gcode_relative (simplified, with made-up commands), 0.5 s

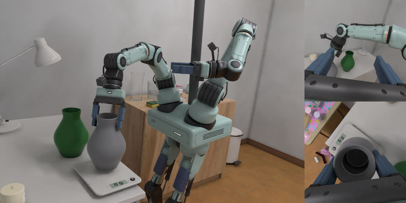R 525 202 191, 24 29 -93, 76 -65 -1, 78. L 259 221 391, 81 -59 -3, -59 -81 1, 94. Camera 894 954 493, -58 -78 -24, -81 58 8

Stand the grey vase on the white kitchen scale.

T1 G91 G1 X2.5 Y4.2 Z-11.3 A-0.2 B-0.4 C0.4 S68.6
